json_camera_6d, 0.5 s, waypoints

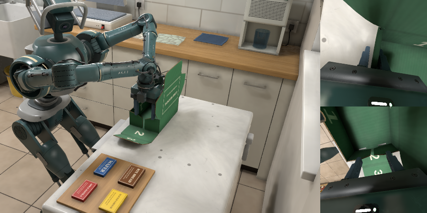R -63 31 1276, -5 87 49, 91 25 -34, 66. L 46 -7 1471, 47 83 31, -43 52 -74, 21. Base. Camera 748, 5 -87 -50
{"right": {"position": [-0.063, 0.031, 1.276], "rotation": [0.415, -0.432, 0.801, 0.908, 0.246, -0.338], "gripper": 0.066}, "left": {"position": [0.046, -0.007, 1.471], "rotation": [0.767, -0.216, -0.605, -0.433, 0.521, -0.736], "gripper": 0.021}, "base": [0.000, 0.000, 0.000]}

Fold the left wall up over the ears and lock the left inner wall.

{"right": {"position": [-0.063, 0.036, 1.279], "rotation": [0.412, -0.431, 0.803, 0.909, 0.254, -0.330], "gripper": 0.066}, "left": {"position": [0.047, -0.009, 1.465], "rotation": [0.783, -0.266, -0.563, -0.413, 0.455, -0.789], "gripper": 0.030}, "base": [0.000, 0.000, -0.001]}
